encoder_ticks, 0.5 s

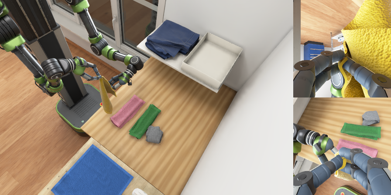R joints -3 21 134 73 -108 109, 510 -34 428, 49 48 -73, 47 -85 -24, 0, tips 0 -4 144, 12 4 147, -12 1 145. L joints 4 13 94 73 -94 166, 480 50 211, -50 -68 -53, 72 -67 17, 0, tips 0 7 146, 12 -5 147, -12 -6 147. Torso joints 672. Base. Camera 1077 -370 1241, -30 43 -85, 77 64 5
2012,2292,3568,2879,818,3292,0,0,-4,144,12,4,147,-12,1,145,2088,2196,3113,2881,981,3941,0,0,7,146,12,-5,147,-12,-6,147,672,0,0,2048

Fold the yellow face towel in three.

1969,2319,3566,2728,822,3463,0,0,23,126,12,-22,132,-12,-19,133,2123,2208,3255,2788,921,3928,0,0,-26,124,12,19,132,-12,19,132,672,0,0,2048
